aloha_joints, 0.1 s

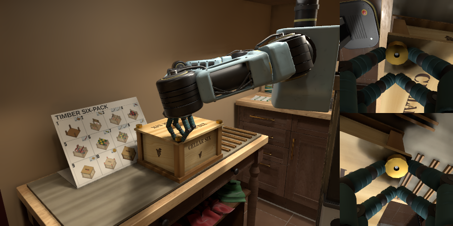R joints 77 27 -81 65 -99 92 -59, 564 -173 197, -8 -1 -100, 12 -99 0, 21, tips 18 -18 131, 19 19 131, -19 7 127, -19 -6 127. L joints 70 45 -81 113 -102 87 59, 420 127 196, -1 -8 -100, 99 -12 0, 21, tips 19 19 130, 19 -18 131, -19 -7 127, -19 5 127. Torso joints 860. Base. Camera 16 906 533, 48 -83 -27, -87 -49 -3
[1.225, 0.792, -1.410, 1.969, -1.786, 1.513, 1.033, 0.19, 0.019, 0.019, 0.130, 0.019, -0.018, 0.131, -0.019, -0.007, 0.127, -0.019, 0.005, 0.127, 1.341, 0.472, -1.410, 1.141, -1.734, 1.602, -1.037, 0.19, 0.018, -0.018, 0.131, 0.019, 0.019, 0.131, -0.019, 0.007, 0.127, -0.019, -0.006, 0.127, 0.860, 0.000, 0.000, 0.000]

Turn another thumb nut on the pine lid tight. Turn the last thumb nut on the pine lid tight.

[1.253, 0.796, -1.441, 1.969, -1.736, 1.539, 0.355, 0.05, 0.019, 0.011, 0.128, 0.019, -0.005, 0.126, -0.019, -0.004, 0.126, -0.019, 0.003, 0.126, 1.318, 0.470, -1.365, 1.146, -1.734, 1.581, -0.359, 0.05, 0.019, -0.009, 0.128, 0.019, 0.003, 0.125, -0.019, 0.004, 0.125, -0.019, -0.003, 0.125, 0.861, 0.000, 0.000, 0.000]
